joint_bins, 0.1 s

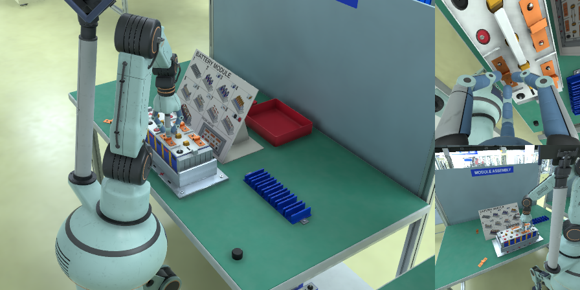R joints -45 -7 133 -10 47 109, 203 209 159, -1 0 -100, 53 -85 0, 21, tips 0 -20 145, 14 8 144, -16 10 145. Torso joints 206. Base. Camera -502 -1191 1153, 45 70 -56, 84 -54 0

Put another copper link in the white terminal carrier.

123 128 124 129 132 123 34 128 129 127 126 127 127 130 127 127 128 128 128 128
